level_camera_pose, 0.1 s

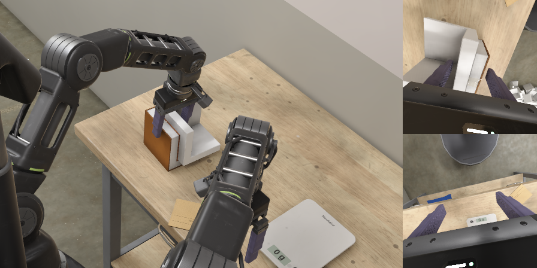R 152 1029 795, 0 100 0, -64 0 77, 110. L 32 1190 1257, -9 99 13, -81 0 -58, 73. Camera 1310, 6 69 72, 100 -9 0
R538757449500600500436500577110 L508798564491599513419500442073

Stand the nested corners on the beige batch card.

L508801564498600503419500442048
